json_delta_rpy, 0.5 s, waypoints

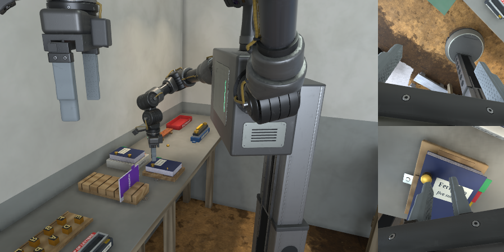R 367 -411 86, 0 0 -100, 13 -99 0, 26. L 427 445 572, 0 0 -100, 0 -100 0, 110. Base. Camera 307 857 668, -8 -95 -31, -100 8 2

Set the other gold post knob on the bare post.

{"right": {"position": {"x": -40.9, "y": -186.5, "z": 1.7}, "rotation": {"roll": 0.2, "pitch": -0.1, "yaw": 34.3}, "grip": 0.27}, "left": {"position": {"x": -0.8, "y": -1.3, "z": 1.1}, "rotation": {"roll": 0.1, "pitch": -0.1, "yaw": 0.0}}}
